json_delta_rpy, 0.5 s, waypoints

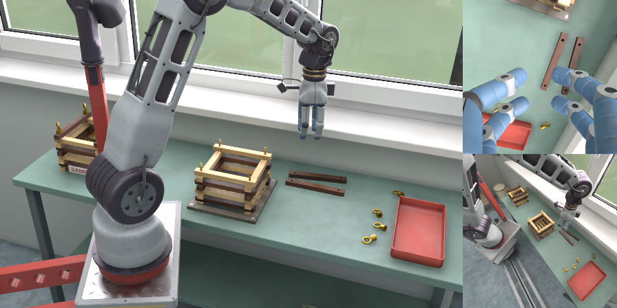R 752 292 933, 0 1 -100, 8 100 1, 25, tips 18 -21 147, 18 20 146, -18 21 147, -18 -21 147. Base. Camera 485 -894 1584, 5 86 -52, 100 -5 0

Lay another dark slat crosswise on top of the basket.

{"arm": {"position": {"x": 20.0, "y": 38.4, "z": -152.5}, "rotation": {"roll": -0.1, "pitch": 0.1, "yaw": -19.8}, "thumb": {"thumb_x": 0.0, "thumb_y": 0.4, "thumb_z": 0.0}, "index": {"index_x": 0.0, "index_y": 0.3, "index_z": 0.1}, "middle": {"middle_x": 0.0, "middle_y": -0.3, "middle_z": 0.1}, "ring": {"ring_x": 0.0, "ring_y": 0.1, "ring_z": 0.1}}, "base": {"forward": 0.1, "left": -0.1, "turn_left": 0.0}}
